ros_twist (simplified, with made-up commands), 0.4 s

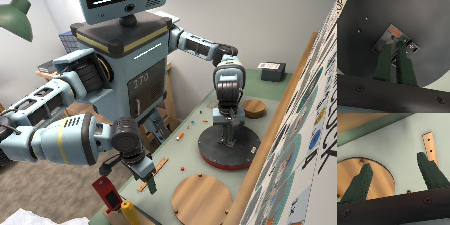R 356 -372 129, -1 0 -100, -99 15 1, 70. L 484 -13 79, 1 -1 -100, -91 -41 0, 10. Base. Camera 722 -583 651, -56 60 -57, 80 58 -18

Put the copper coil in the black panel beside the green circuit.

right_twist: {linear: {x: 0.000, y: 0.000, z: 0.000}, angular: {x: 0.00, y: 0.00, z: 0.00}}
right_gripper: {position: 0.070}
left_twist: {linear: {x: -0.140, y: 0.104, z: 0.019}, angular: {x: -0.01, y: 0.00, z: 0.95}}
left_gripper: {position: 0.010}
cmd_vel: {linear: {x: 0.000, y: 0.000}, angular: {z: 0.000}}
